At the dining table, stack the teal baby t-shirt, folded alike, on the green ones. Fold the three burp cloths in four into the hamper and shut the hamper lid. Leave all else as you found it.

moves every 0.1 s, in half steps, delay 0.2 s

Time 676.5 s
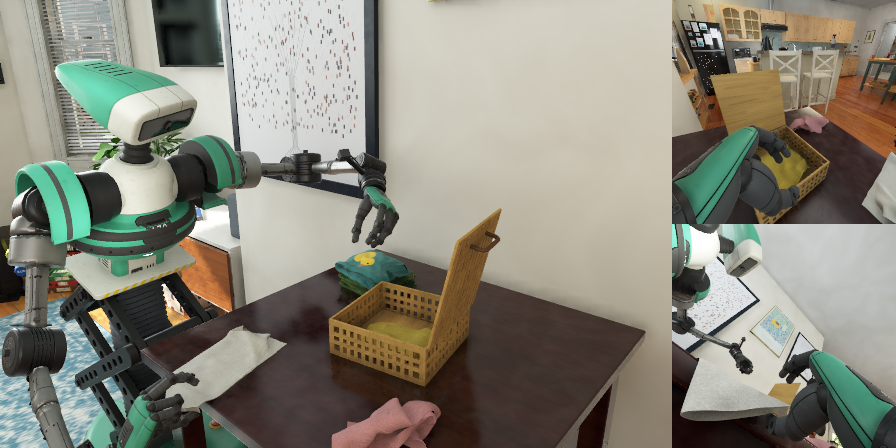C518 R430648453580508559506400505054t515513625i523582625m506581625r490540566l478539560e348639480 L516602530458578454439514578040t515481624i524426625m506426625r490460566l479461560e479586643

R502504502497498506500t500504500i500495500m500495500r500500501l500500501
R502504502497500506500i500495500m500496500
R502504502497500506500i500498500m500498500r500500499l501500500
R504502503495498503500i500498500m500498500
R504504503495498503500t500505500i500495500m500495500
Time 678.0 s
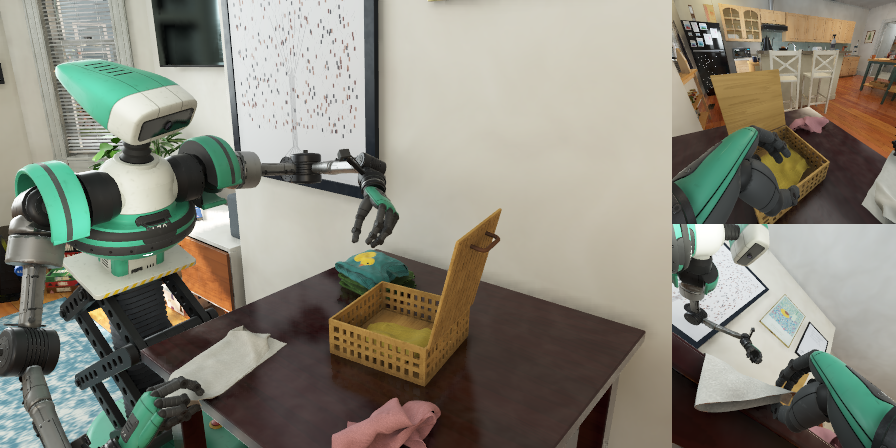C518 R431650454578520560516402512019t515530624i523564625m506565624r490540566l479539560e345638480 L516602530458578454439514578040t515481624i524426625m506426625r490460566l479461560e479586643

R498506500t499504500i500495500m500495500
R500508500t499505500i500495500
R500506500i500495500m500495500
Rt500505500i500494500m500495500
Rt500505500i500494500m500495500
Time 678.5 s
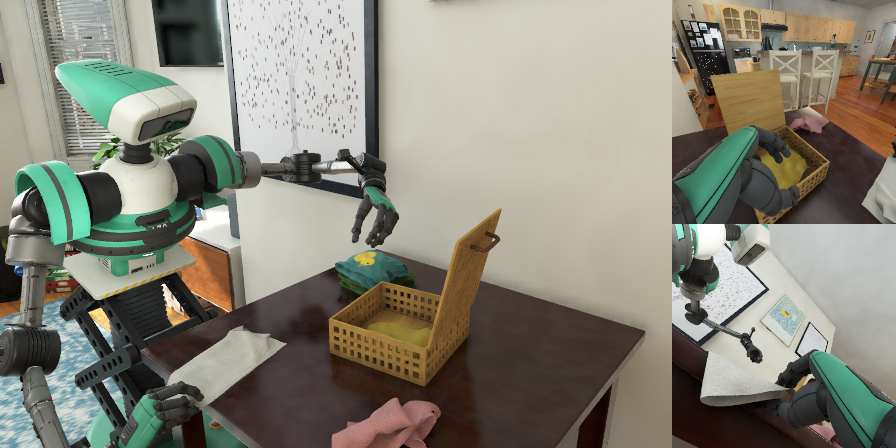C518 R431652454578520560516402512009t515534624i524558626m506558625r490540566l479538560e346638479 L516602530458578454439514578040t515481624i524426625m506426625r490460566l479461560e479586643

Rt500505500i500494500m500495500
Rt500507500i500493499m500494500
Rm500493499
Rt501507498i499496499m500496498
Rt501515495i497493498m499493496r500500498l500501499
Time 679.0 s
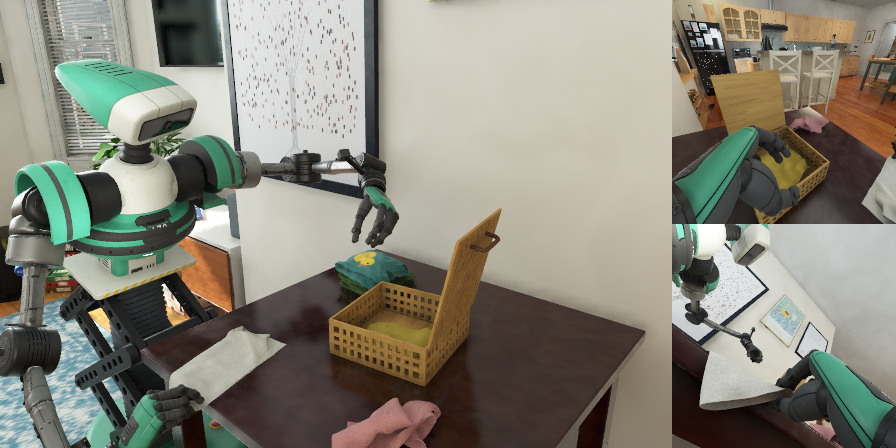C518 R431652454578520560516402512001t514536626i525552626m507554627r490540566l479538560e346638479 L516602530458578454439514578040t515481624i524426625m506426625r490460566l479461560e479586643

Rt502521492i496490496m498490494r500500497l501500497
Rt503525491i496489496m498488494r500500497l501500497
Rr500500497l501500497
Ri497491496r500500497l501500497
Rr500500497
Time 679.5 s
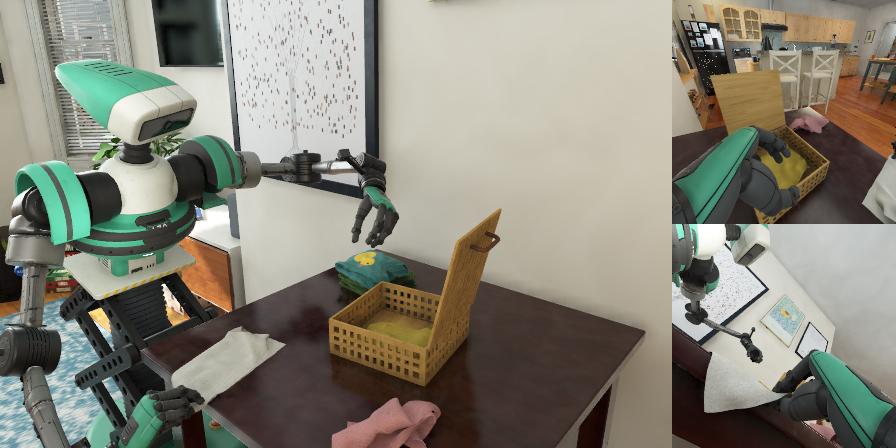C518 R431652454578520560516402512000t513536626i524548625m506553627r490540564l479539557e345638479 L516602530458578454439514578040t515481624i524426625m506426625r490460566l479461560e479586643

Rr500500497l500500498
Rr500500497l500500498
R500498498498500502500l500501498
R500488500495500505500r500501498
R500478500492498509500l500501499
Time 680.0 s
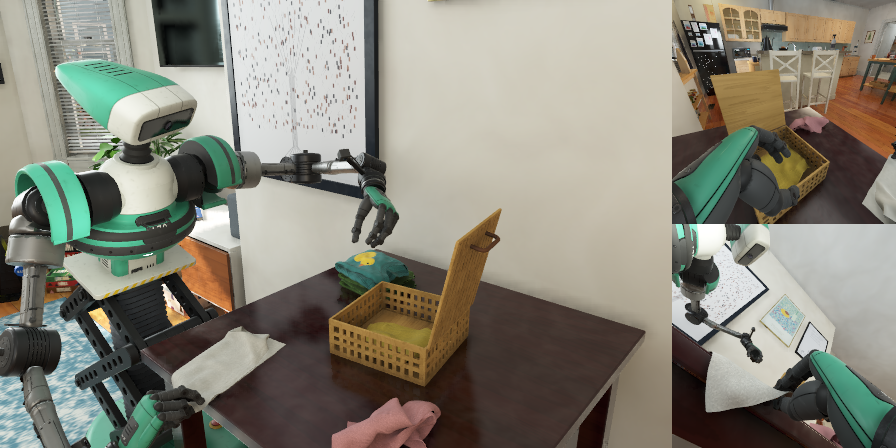C518 R431652454578520560516402512000t513537626i524550626m505553627r491540559l479539553e345638479 L516602530458578454439514578040t515481624i524426625m506426625r490460566l479461560e479586643

R500466500489500514500l500501499
R500458500487500518500r499501499
R500454502484500520500l500501499
R500454502484502520500r499501499e455478480
R501456504486506520500r500502499e453476479
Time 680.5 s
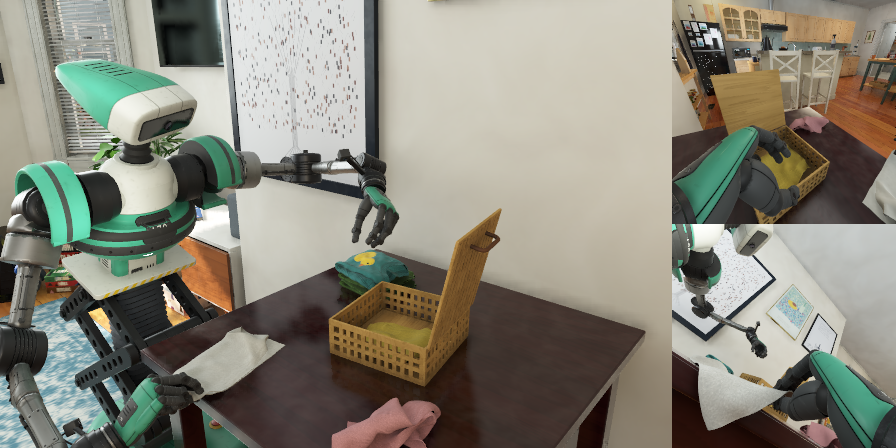C518 R431645454574534558527406521000t513537626i524550625m505553627r490541557l479541552e338637478 L516602530458578454439514578040t515481624i524426625m506426625r490460566l479461560e479586643

R503458507486506522500l500501500
R503460509486508522500
R504458511486508520500
R506460513486508520500
R506462513486508522500
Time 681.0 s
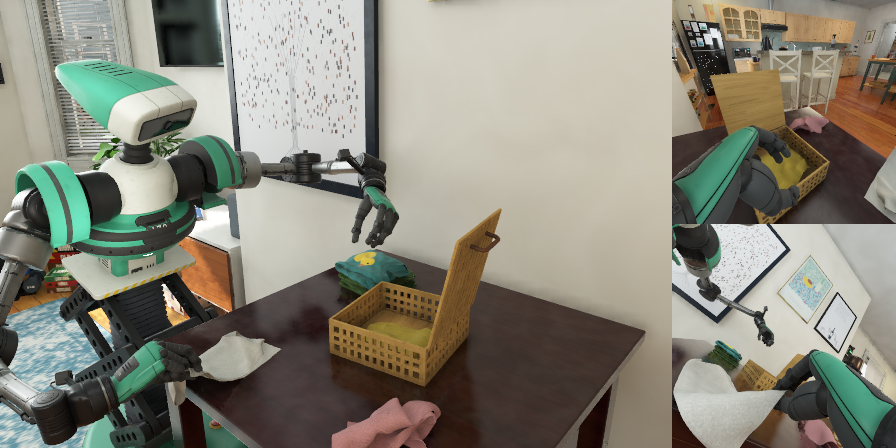C518 R432633455567556548546417532000t513537626i524550625m505553627r490543556l478542551e327631473 L516602530458578454439514578040t515481624i524426625m506426625r490460566l479461560e479586643

R506464513486508522500
R508464514486508522500
R510464514486508522500
R510462514486508522500e492446464
R509462516486506522500e500446465
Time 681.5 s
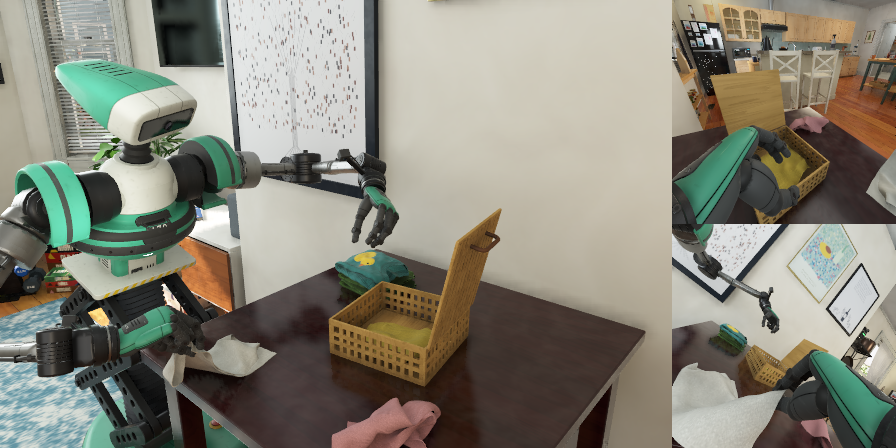C518 R433624458558573536562432538000t513537626i524550625m505553627r490543556l478542551e320621466 L516602530458578454439514578040t515481624i524426625m506426625r490460566l479461560e479586643

R509462516488508520500e506452469
R509460516491516519500
R509460516495520517500
R511456516498522514500
R513456519498522514500
